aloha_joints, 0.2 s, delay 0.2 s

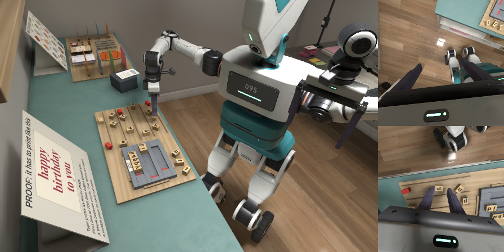R joints 90 103 -82 136 -84 95 -104, 263 -398 68, 1 0 -100, 68 74 1, 41. L joints 151 57 -101 111 -42 115 -119, 280 265 335, 0 0 -100, 0 -100 0, 128. Torso joints 267. Base. Camera 928 330 779, -61 -48 -63, -64 76 5
[2.643, 0.998, -1.760, 1.929, -0.738, 2.011, -2.071, 1.00, 1.579, 1.790, -1.435, 2.373, -1.470, 1.662, -1.808, 0.32, 0.267, 0.000, 0.000, 0.000]

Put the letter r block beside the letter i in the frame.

[2.644, 0.998, -1.760, 1.931, -0.739, 2.011, -2.070, 1.00, 1.580, 1.815, -1.494, 2.379, -1.512, 1.628, -1.865, 0.32, 0.267, 0.000, 0.000, 0.000]
